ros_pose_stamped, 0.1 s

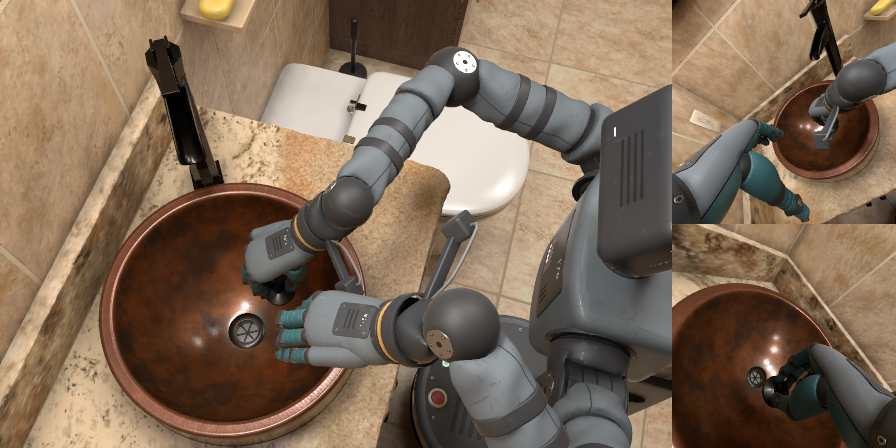R 483 127 976, 0 0 -100, 88 48 0, 12, tips 16 32 124, 22 59 125, 4 59 126, -12 53 122, -27 55 110. L 356 223 1167, 0 0 -100, -100 0 0, 96, tips 15 12 123, 21 -106 124, 4 -106 125, -13 -107 122, -28 -104 102. Camera 301 421 1899, 13 -41 -90, -96 -30 0
right_pose: {position: {x: 0.4831, y: 0.1265, z: 0.9757}, orientation: {x: -0.508, y: -0.861, z: 0.002, w: 0.002}}
right_gripper: {position: 0.0123}
right_thumb: {thumb_x: 0.0157, thumb_y: 0.0319, thumb_z: 0.1244}
right_index: {index_x: 0.0219, index_y: 0.0594, index_z: 0.1255}
right_middle: {middle_x: 0.0041, middle_y: 0.0591, middle_z: 0.1258}
right_ring: {ring_x: -0.0124, ring_y: 0.0532, ring_z: 0.1219}
right_little: {little_x: -0.0273, little_y: 0.0550, little_z: 0.1095}
left_pose: {position: {x: 0.3564, y: 0.2232, z: 1.1672}, orientation: {x: 0.708, y: -0.707, z: 0.000, w: 0.001}}
left_gripper: {position: 0.0960}
left_thumb: {thumb_x: 0.0150, thumb_y: 0.0120, thumb_z: 0.1231}
left_index: {index_x: 0.0211, index_y: -0.1057, index_z: 0.1242}
left_middle: {middle_x: 0.0040, middle_y: -0.1062, middle_z: 0.1253}
left_ring: {ring_x: -0.0126, ring_y: -0.1069, ring_z: 0.1215}
left_little: {little_x: -0.0281, little_y: -0.1044, little_z: 0.1022}

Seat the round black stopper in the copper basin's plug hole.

right_pose: {position: {x: 0.5116, y: 0.1459, z: 0.9395}, orientation: {x: -0.441, y: -0.897, z: 0.001, w: 0.002}}
right_gripper: {position: 0.0004}
right_thumb: {thumb_x: 0.0166, thumb_y: 0.0479, thumb_z: 0.1194}
right_index: {index_x: 0.0209, index_y: 0.0497, index_z: 0.1223}
right_middle: {middle_x: 0.0045, middle_y: 0.0530, middle_z: 0.1234}
right_little: {little_x: -0.0271, little_y: 0.0558, little_z: 0.1095}
